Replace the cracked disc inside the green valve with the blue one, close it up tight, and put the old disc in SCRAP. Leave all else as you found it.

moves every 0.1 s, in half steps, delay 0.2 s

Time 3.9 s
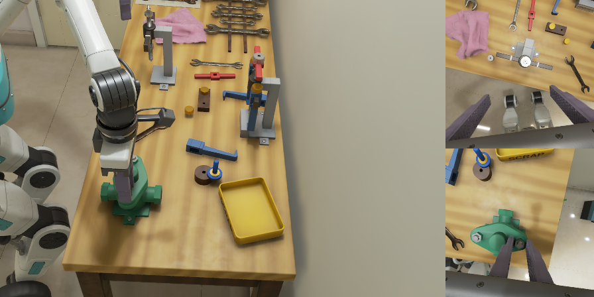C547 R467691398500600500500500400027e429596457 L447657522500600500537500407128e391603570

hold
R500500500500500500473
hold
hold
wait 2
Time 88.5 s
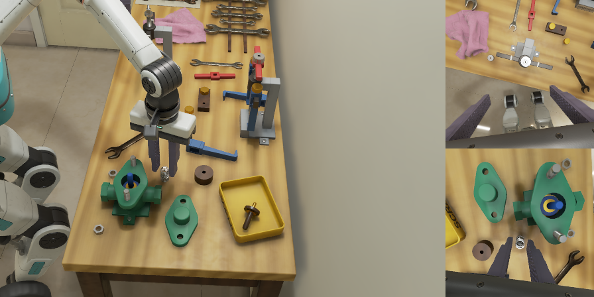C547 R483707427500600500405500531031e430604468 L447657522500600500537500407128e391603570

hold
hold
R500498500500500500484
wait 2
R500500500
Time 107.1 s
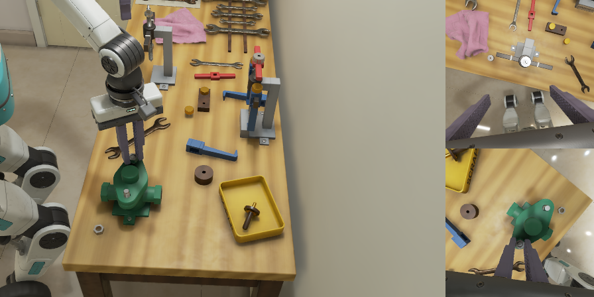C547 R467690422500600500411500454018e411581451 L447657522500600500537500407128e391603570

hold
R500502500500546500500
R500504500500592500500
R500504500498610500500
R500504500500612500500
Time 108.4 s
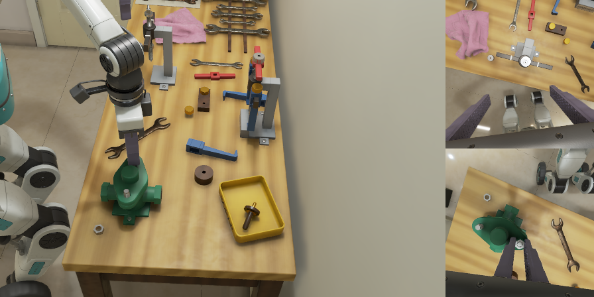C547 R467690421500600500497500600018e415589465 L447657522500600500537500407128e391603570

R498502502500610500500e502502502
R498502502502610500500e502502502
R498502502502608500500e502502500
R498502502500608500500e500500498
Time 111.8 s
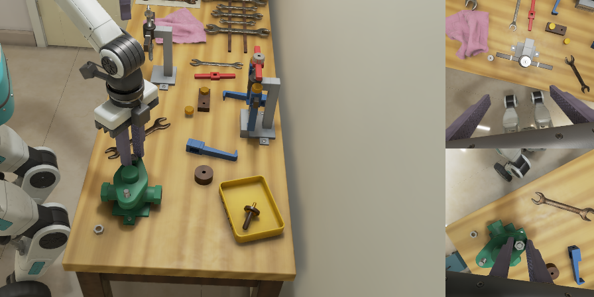C547 R467690421500600500541500591027e413583455 L447657522500600500537500407128e391603570

R500500500500394500500e500498496
R500500500500394500500e498496494
R500500500502394500500e500498496
R500500500500394500500e500500500
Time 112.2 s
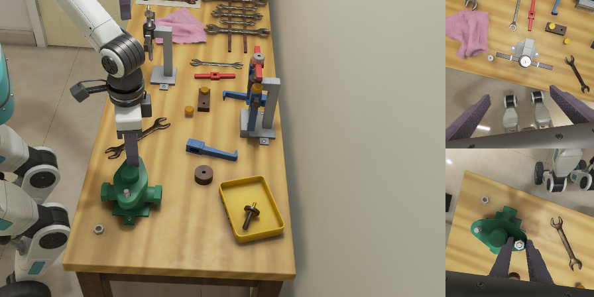C547 R467690421500600500462500593027e412582454 L447657522500600500537500407128e391603570

R500500498500394500500e500502500
R500500500500394500500e500502500
R500500500500394500500e502500502
R500500500500394500500e502500502
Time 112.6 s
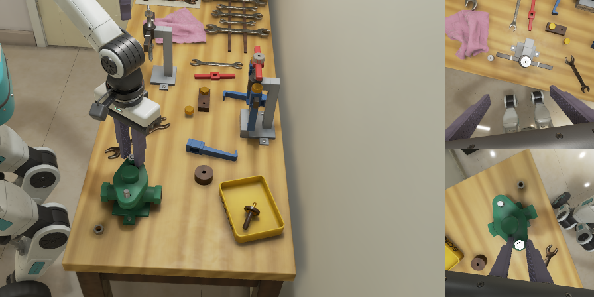C547 R467690421500600500407500537027e412583454 L447657522500600500537500407128e391603570

R500500500500394500500
R500500500500394500500
R500500500500402500500e490482452
R500500500500440500500
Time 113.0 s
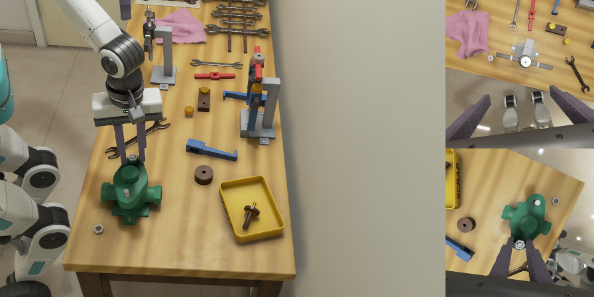C547 R467690421500600500409500458027e411580449 L447657522500600500537500407128e391603570

R500500500500478500500
hold
R500500500500502500473
hold
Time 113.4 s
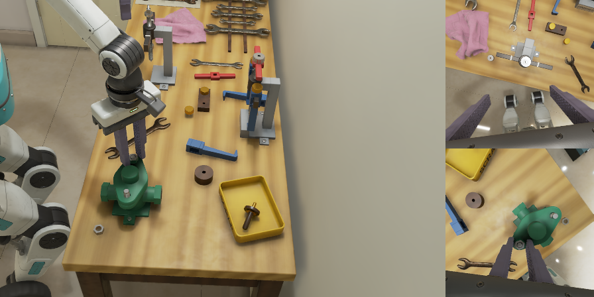C547 R467690421500600500424500435027e411579445 L447657522500600500537500407128e391603570

hold
hold
hold
hold
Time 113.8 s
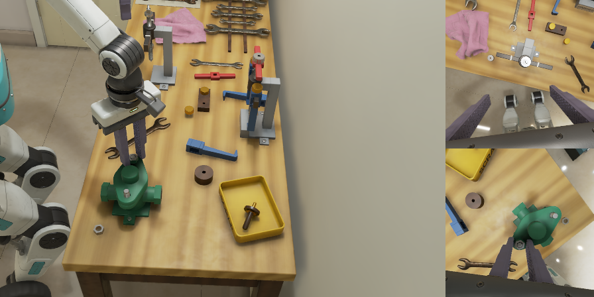C547 R467690421500600500424500436019e411579446 L447657522500600500537500407128e391603570

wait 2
R500500500500546500500
R500500500500592500500
R500500500500608502500
R500500500500608502500
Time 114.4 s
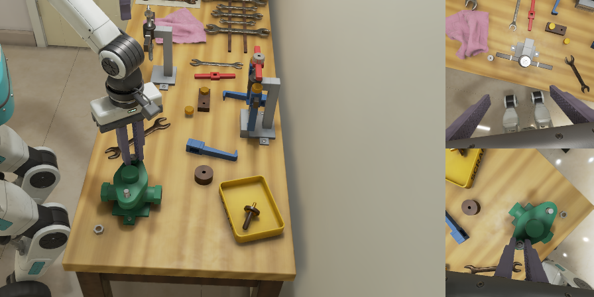C547 R467690421500600500406500465018e412581451 L447657522500600500537500407128e391603570

R500500500500608500500
R500500500500610500500
R500500500500610502500
R500500500500608500500e508518524
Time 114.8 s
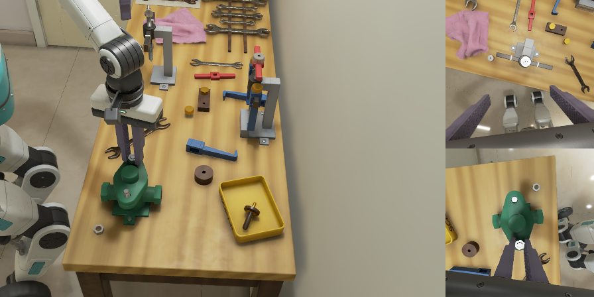C547 R467690421500600500411500546018e415587462 L447657522500600500537500407128e391603570

R500500500500608500500e500504504
R500500500500610500500e500500498
R500500500500610500500e500496496
R500500500500610500500e500494494
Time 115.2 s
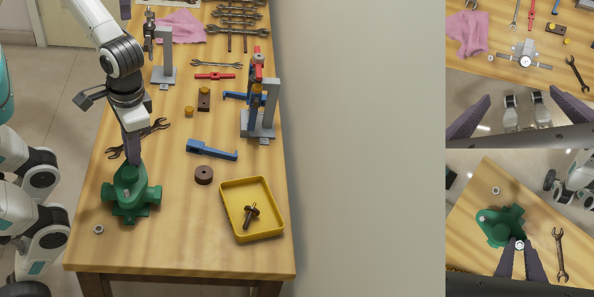C547 R467690421500600500474500597018e416590466 L447657522500600500537500407128e391603570

R500500500500610500500e500500498
R500500500500610500500e500500498
R500500500500610500500e502502502
R500500500500610500500e502502500
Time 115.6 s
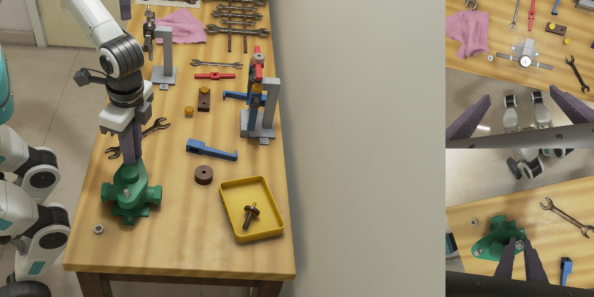C547 R467691421500600500545500589018e416589465 L447657522500600500537500407128e391603570

R500500500500610500500e500502500
R500500500500610500500e500500498
R500500500500610500500e500498498
R500500500500610500500e502500498
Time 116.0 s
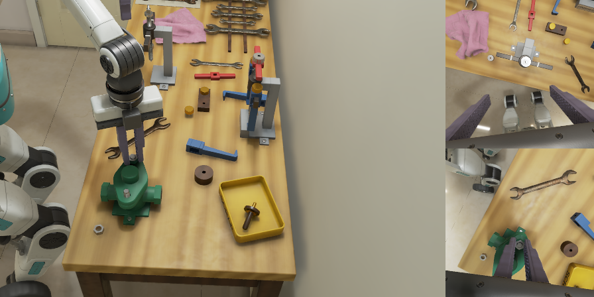C547 R467691421500600500599500516018e416590466 L447657522500600500537500407128e391603570

R500500500500610500500e500500498
R500500500500610500500e502502502
R500500500500610500500e502502500
R500500500500610500500e500498496
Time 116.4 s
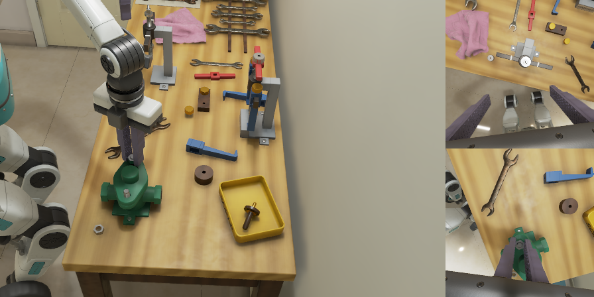C547 R467691421500600500578500438018e416590466 L447657522500600500537500407128e391603570

R500500500500610500500e500498498
R500500500500602500510e500498498
R500500500500562500509
R500500500500522500500
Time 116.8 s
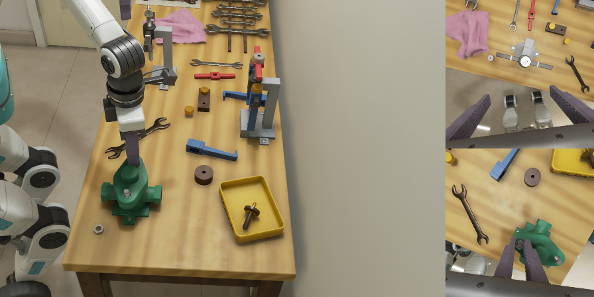C547 R467691421500600500518500402018e416590465 L447657522500600500537500407128e391603570

hold
hold
hold
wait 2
R500500500500456500500e492480476
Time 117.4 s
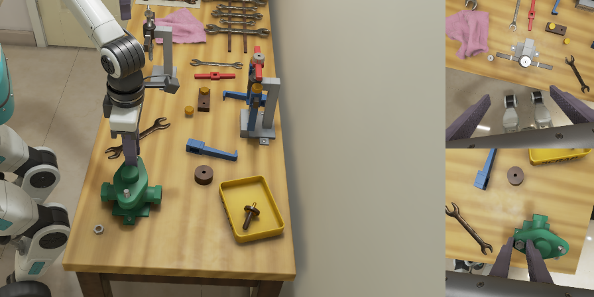C547 R467691421500600500499500400027e416590466 L447657522500600500537500407128e391603570

R500500500500410500500
R500500500502394500500e484468450
R500500500500394500500
R502498500500394498500e492484474
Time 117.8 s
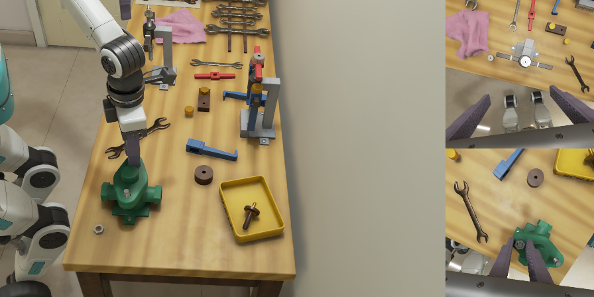C547 R467691421500600500550500414027e414585458 L447657522500600500537500407128e391603570

R500498500500396500500e498496496
R500500500500396500500e500500502
R500502500500394500500e500502502
R500500500500394500500e500500502
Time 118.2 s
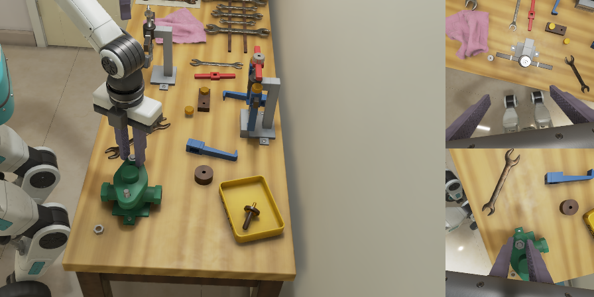C547 R467691421500600500597500476027e413583455 L447657522500600500537500407128e391603570

R500500500500394500500e500500504
R500500500500394500500e500498498
R500500500500394500500e498498494
R500500500500394500500e498498496
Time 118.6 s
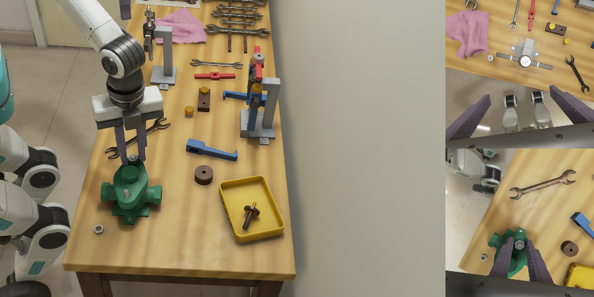C547 R467691421500600500589500545027e413583455 L447657522500600500537500407128e391603570

R500500500500394500500e500500500
R500500500502394500500e500500502
R500500500502394500500e500502502
R500500500500394500500e500500502
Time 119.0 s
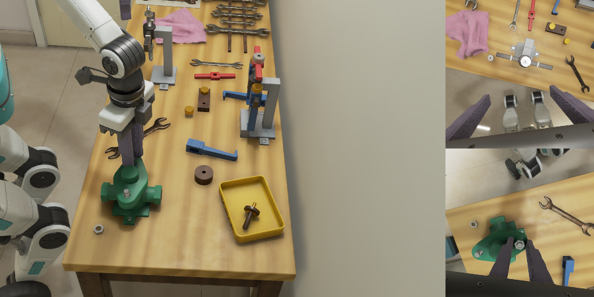C547 R467691421500600500530500596027e413583455 L447657522500600500537500407128e391603570

R500500500500394500500e500500502
R500500500500394500500e500500502
R500500500500394500500e500500500
R500500500500394500500e498498496
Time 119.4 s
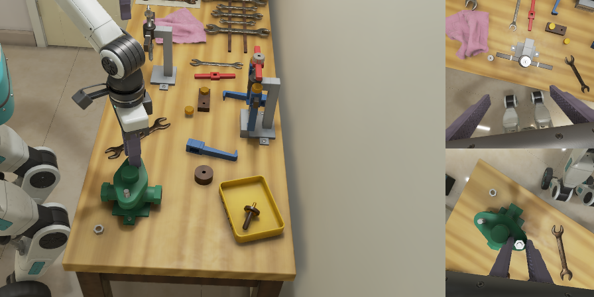C547 R467691421500600500443500582027e413583455 L447657522500600500537500407128e391603570

R500500500500394500500e498498494
R500500500500394500500e500500498
R500500500500394500500e502500500
R500500500500396500500e498494488
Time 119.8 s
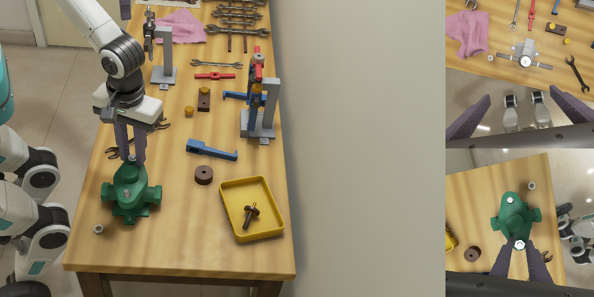C547 R467691421500600500401500516027e413583454 L447657522500600500537500407128e391603570

R498500500500402500500
R498500500500438500500
hold
R502500500500498502500
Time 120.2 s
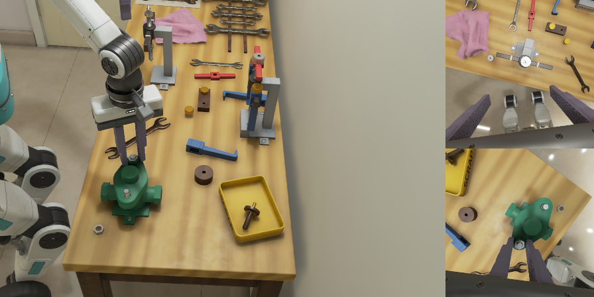C547 R467691421501600500411500454027e412581451 L447657522500600500537500407128e391603570

R502500500500500500473
hold
hold
hold
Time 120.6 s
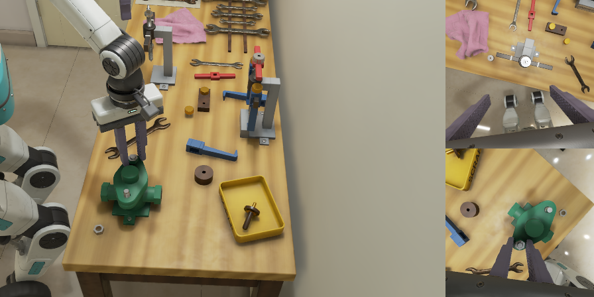C547 R467691421500600500413500450027e412580449 L447657522500600500537500407128e391603570

hold
hold
R500500500
hold
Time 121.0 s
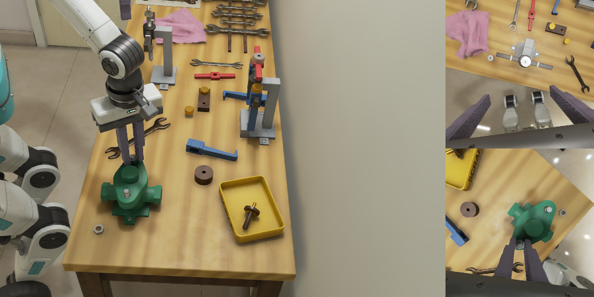C547 R467691421500600500413500451018e411580449 L447657522500600500537500407128e391603570

hold
R500500500500546500500
R500500500500594500500
R500500500500608500500
R500500500500608500500
R500500500500610500500
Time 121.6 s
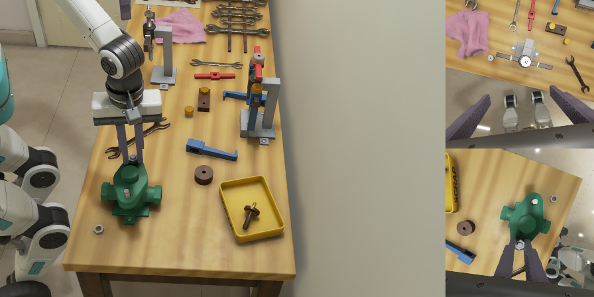C547 R467691421500600500400500504018e413584457 L447657522500600500537500407128e391603570

R500500500500610500500e514528538
R500500500500608500500e508518520
R500500500500608500500e504506506
R500500500500610500500e502502500
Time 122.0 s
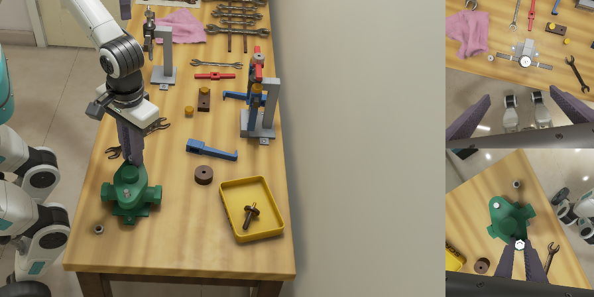C547 R467691421500600500435500576018e416590466 L447657522500600500537500407128e391603570

R500500500500610500500e502500498
R500500500500610500500e500498496
R500500500500610500500e498496494
R500500500500610500500e500500498
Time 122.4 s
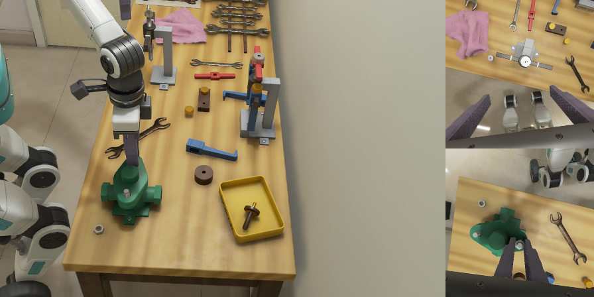C547 R467691421500600500513500599018e416590466 L447657522500600500537500407128e391603570

R500500500500610500500e500500498
R500500500500610500500e500502502
R500500500500610500500e500500502
R500500500500610500500e500500502
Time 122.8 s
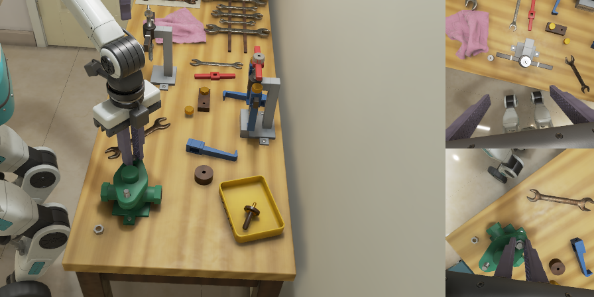C547 R467691421500600500582500557018e416590465 L447657522500600500537500407128e391603570

R500500500500610500500e500500500
R500500500500610500500e498498498
R500500500500610500500e500500500
R500500500500608500500e500498500
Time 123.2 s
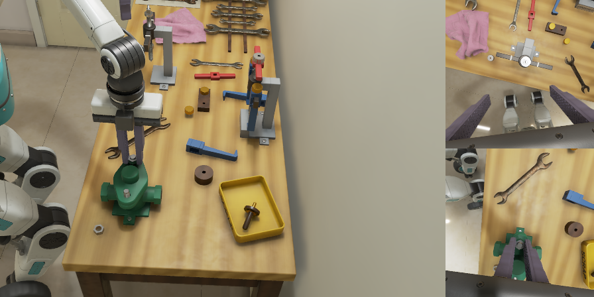C547 R467691421500600500597500477018e416590465 L447657522500600500537500407128e391603570

R500500500500608500500e500500502
R500500500500610500500e500500502
R500500500500610500500e500502502
R500500500500610500500e498500502
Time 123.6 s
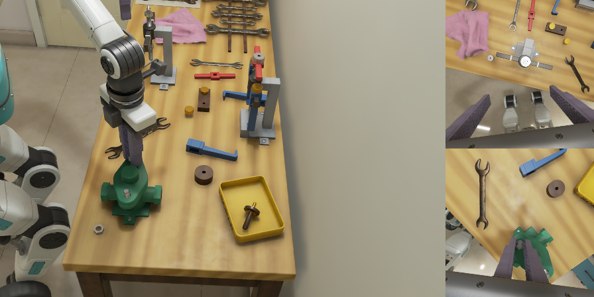C547 R467691421500600500558500418018e416590465 L447657522500600500537500407128e391603570

R500500500500602500510e500502502
R500500500500564500509
R500500500500524500500
hold
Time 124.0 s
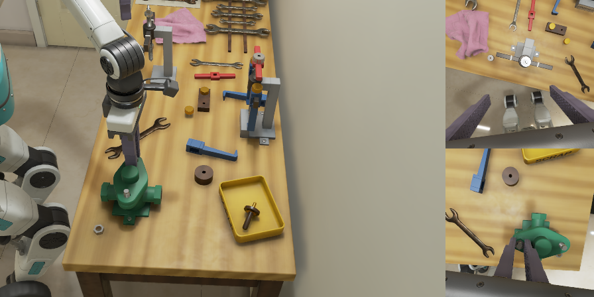C547 R467691421500600500485500401018e416590466 L447657522500600500537500407128e391603570

hold
hold
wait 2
R500500500500456500500e494482480
R500500500500414500500
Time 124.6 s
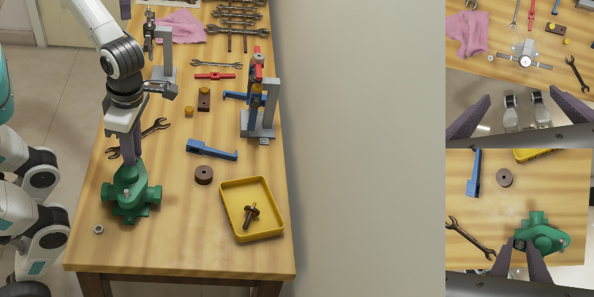C547 R467691421500600500480500402027e416591466 L447657522500600500537500407128e391603570

R500500500500402500500e486470456
R500500500500400500500
R500500500500400500500
R500500500500400500500e494486478
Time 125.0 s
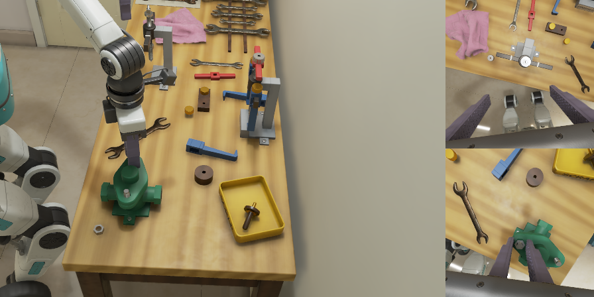C547 R467691421500600500548500412027e414585458 L447657522500600500537500407128e391603570

R500500500500400500500e498496496
R500500500500402498500e500500504
R500500500500402500500e498500502
R500500500500400500500e500500498
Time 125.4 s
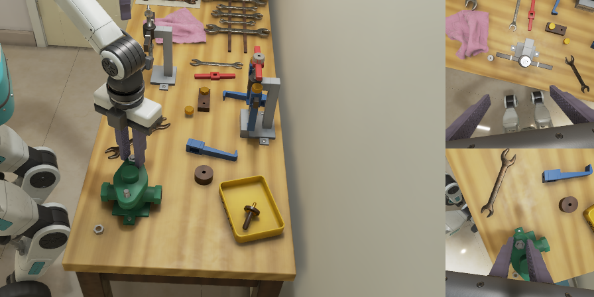C547 R467691421500600500592500461027e413583455 L447657522500600500537500407128e391603570

R500500500500400500500e500500500
R500498500500400500500e500500504
R500500500500400500500e500502504
R500500500500400500500e500500498
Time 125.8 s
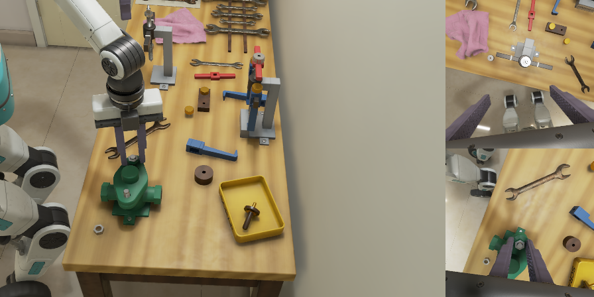C547 R467691421500600500590500543027e413583455 L447657522500600500537500407128e391603570

R500500500500400500500e500500498
R500500500500400500500e500500502
R500500500500400500500e500498496
R500500500500400500500e500498496
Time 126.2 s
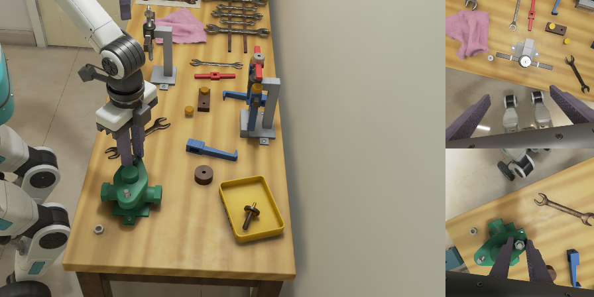C547 R467691421500600500535500594027e413583455 L447657522500600500537500407128e391603570

R500500500502400500500e500500500
R500500500500400500500e500502502
R500500500500400500500e500500498
R500500500500406500500e500500500
